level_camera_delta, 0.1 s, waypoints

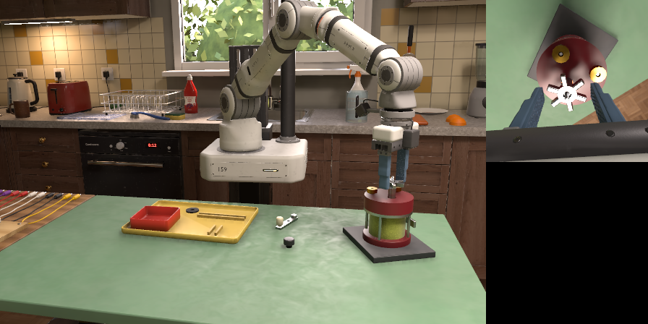R 317 282 948, 0 100 0, 73 0 69, 60. Base. Camera 438, -1 24 97, 100 2 0

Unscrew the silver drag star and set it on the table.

R501500500500536500501 B500500500
